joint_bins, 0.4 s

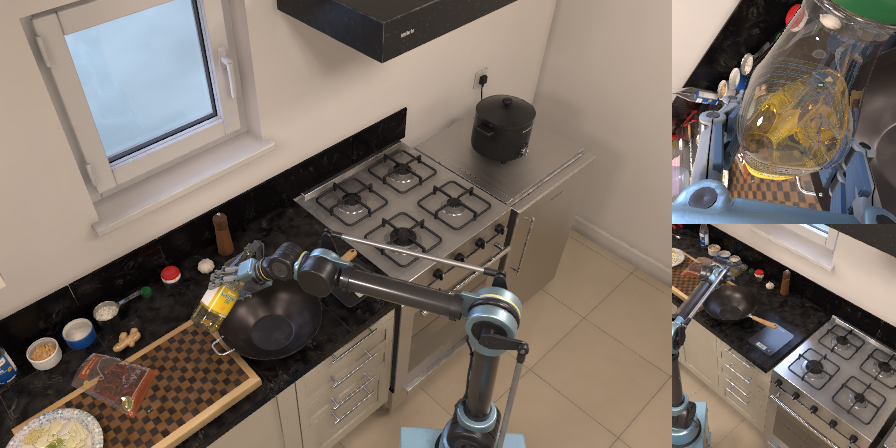R joints -71 3 92 9 39 62, 479 727 224, 15 76 -63, 16 -64 -75, 72. Camera -619 302 1532, 72 7 -69, 7 -100 -2

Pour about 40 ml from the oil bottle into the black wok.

109 129 147 118 126 196 138
